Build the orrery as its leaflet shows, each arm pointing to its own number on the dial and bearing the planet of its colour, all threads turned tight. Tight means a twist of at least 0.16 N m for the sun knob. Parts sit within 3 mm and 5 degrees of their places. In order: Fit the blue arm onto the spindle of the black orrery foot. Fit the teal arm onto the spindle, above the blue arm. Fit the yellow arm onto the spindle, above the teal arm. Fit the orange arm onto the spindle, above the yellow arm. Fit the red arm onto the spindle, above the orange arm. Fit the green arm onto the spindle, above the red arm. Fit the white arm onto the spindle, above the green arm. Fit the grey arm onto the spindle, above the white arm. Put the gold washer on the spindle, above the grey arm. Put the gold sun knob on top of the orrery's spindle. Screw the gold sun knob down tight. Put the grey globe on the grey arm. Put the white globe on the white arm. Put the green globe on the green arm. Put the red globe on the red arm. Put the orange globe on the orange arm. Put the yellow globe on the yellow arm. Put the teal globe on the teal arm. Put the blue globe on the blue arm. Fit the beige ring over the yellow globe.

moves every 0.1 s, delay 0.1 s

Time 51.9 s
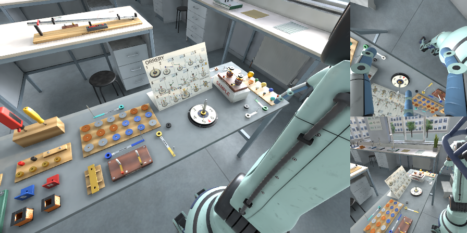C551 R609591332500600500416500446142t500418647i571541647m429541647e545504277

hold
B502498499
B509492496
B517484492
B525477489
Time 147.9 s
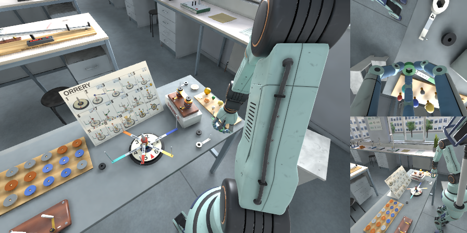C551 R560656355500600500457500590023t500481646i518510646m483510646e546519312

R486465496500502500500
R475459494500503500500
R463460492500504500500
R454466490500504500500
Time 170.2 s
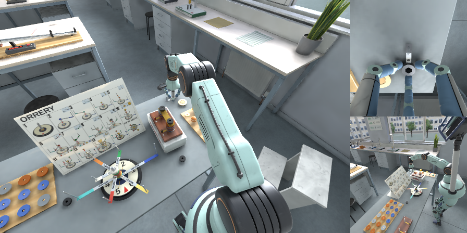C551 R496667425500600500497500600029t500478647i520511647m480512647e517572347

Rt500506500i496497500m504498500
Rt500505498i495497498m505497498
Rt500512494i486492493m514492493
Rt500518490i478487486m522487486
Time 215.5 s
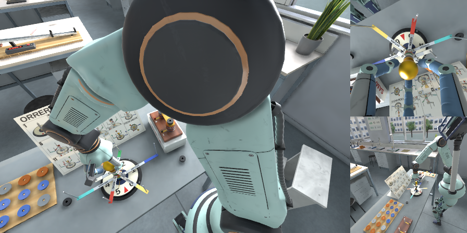C551 R439629297500600499401500513048t500468646i528516646m472516646e505512278

R500500500500441499500
R500500500500441500500
R500500500500440500500
R500500500500441499500
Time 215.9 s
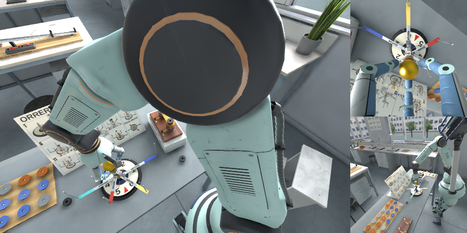C551 R439629297500600500421500439048t500468646i528516646m472516646e505512278

R500500500500441499500
R500500500500441500500
R500500500500441500500
R500500500500441499500
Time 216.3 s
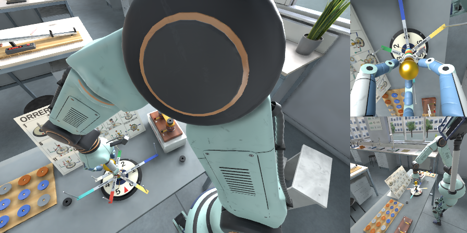C551 R439629297500600500510500400048t500468646i528516646m472516646e505512278

R500500500500441499500
R500500500499441500500
R500500500499446500500t500504500i496498500m504498500
R500500500500466500500
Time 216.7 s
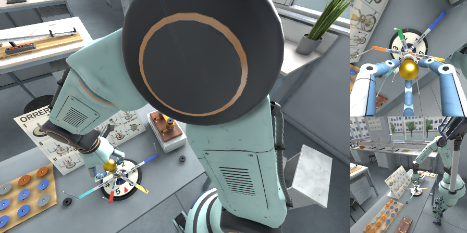C551 R439629297500600500582500443047t500468646i527516646m473516646e505512278

R500500500500488500500t500504500m504498500
Rt500504500i496498500m504498500
Rt500504500i501500500m499500500
Rt500501500i498499499m502499499
Rt500503499i494496498m507496498
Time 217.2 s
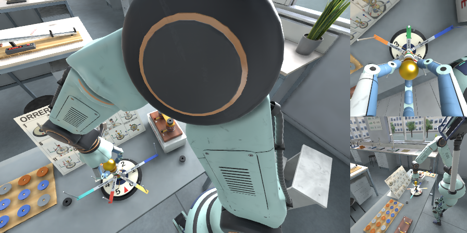C551 R439629297500600500588500452040t500473647i525515646m475514647e505512278

Rt500506497i489494496m512493495
R500500500500504500500t500508497i489493496m512493495
R500499500500525500500i490494496
R500499500501547500500m511494496
R500499500501557500500i489495496
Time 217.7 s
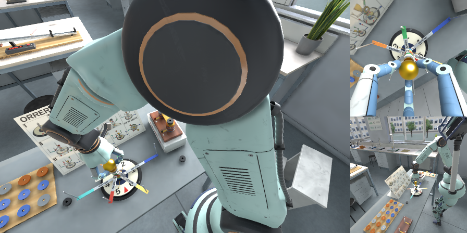C551 R439629297500600500572500431038t500473646i524513646m476514646e505512278

R500499500500559501500m510494496
R500500500500559501500
R500499500500558500500
R500499500500560500500
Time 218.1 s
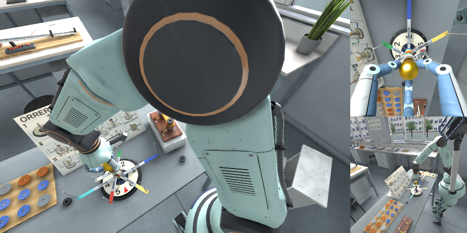C551 R439629297500600500492500400038t500473646i524513646m477514646e505512278

R500500500500560500500
R500499500500559500500
R500499500501559501500
R500500500501558501500
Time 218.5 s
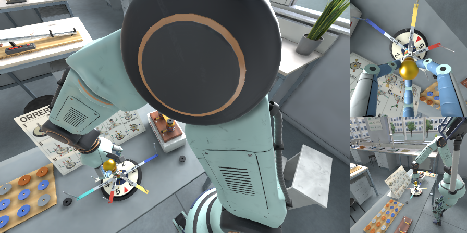C551 R439629297500600500417500445038t500473646i524513646m477514646e505512278

R500499500500559500500
R499499500500559500500
R500500500500558501500
R500499500501559501500i489497496
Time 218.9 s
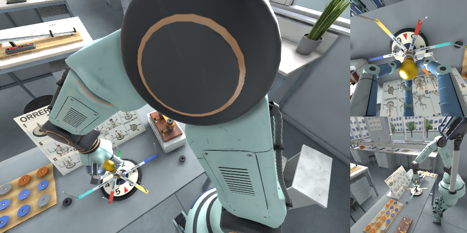C551 R439629297501600500404501529038t500473646i524513646m476513646e505512278

R500499500500560500500
R499500500500559500500
R500500500501559501500
R500499500501560501500
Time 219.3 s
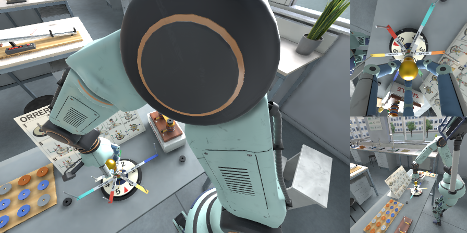C551 R439629297501600500463501593038t500473646i523514646m476513646e505512279

R500499500500560500500
R500500501500559500500
R500500500501559501500
R500499500501558501500
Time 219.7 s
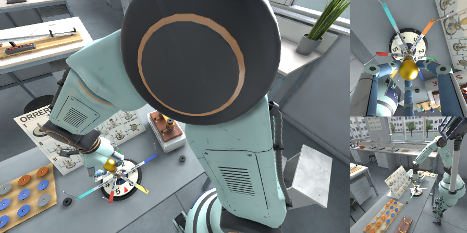C551 R439629297500600500550500586038t500473646i523514646m476513646e505512279

R500499500500559500500
R500500501500559500500
R500499500501555500500
R500499500501534500500
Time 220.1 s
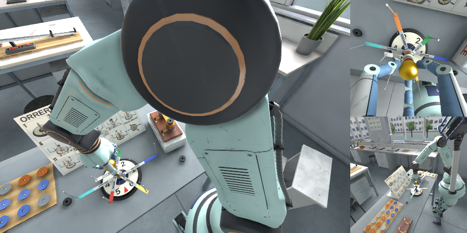C551 R439629297500600500600500506038t500473646i523514646m476513646e505512278

R500500500500512500500
hold
R500499500500500500500
Rt500506498i493496497m508495497
Rt500502499i497499499m503498499
Rt500499500i501501500m499501500
Rt500497500i502502500m497502500
Rt500496500i503502500m497502500
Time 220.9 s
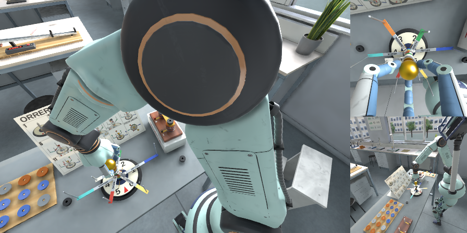C551 R439629297500600500600500495040t500472646i524515646m475514646e505512278

Rt500497500
Rt500498500
Rt500499500
R500500500500496500500t500499500i501500500
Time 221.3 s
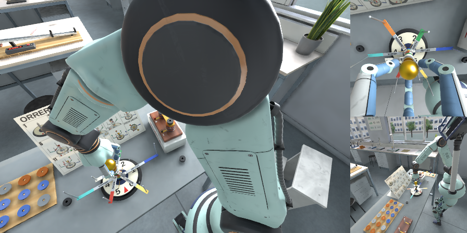C551 R439629297500600500600500495047t500469646i527517646m472516646e505512278

R500500500500475500500
R500500500500453500500m499500500
R500500500500444500500
R500500500500442499500
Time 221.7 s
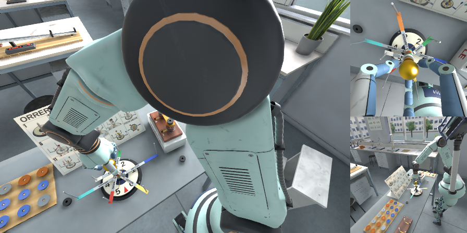C551 R439629297500600500585500552048t500468646i528516646m472516646e505512278

R500500500500442499500
R500500500499440499500
R500500501499441500500
R500500501499441500500
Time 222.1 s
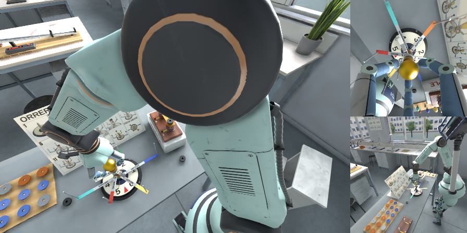C551 R439629297500600500513500599049t500468646i528516646m471516647e505512278

R500500500500441500500
R500500500500440499500
R500500500500441499500
R500500500500440500500
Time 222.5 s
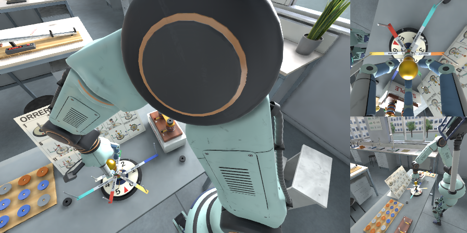C551 R439629297500600500439500579049t500468646i528516646m471516647e505512278

R500500500499442500500
R500500500500441499500
R500500500500441499500
R500500500500441499500
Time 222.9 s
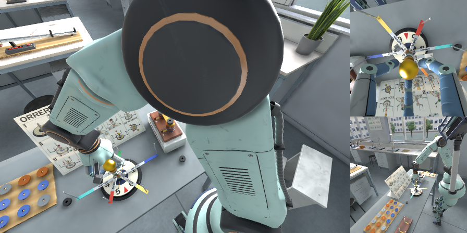C551 R439629297500600500400500491049t500468646i528516646m471516647e505512278

R500500500500441500500
R500500500499442500500
R500500500500441499500
R500500500500440499500
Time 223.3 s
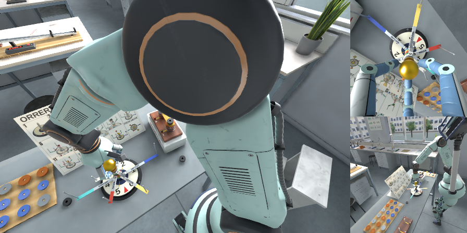C551 R439629297500600500436500423049t500468646i528516646m471516647e505512278

R500500499500441500500
R500500500500441500500
R500500500500441499500
R500500500500441499500
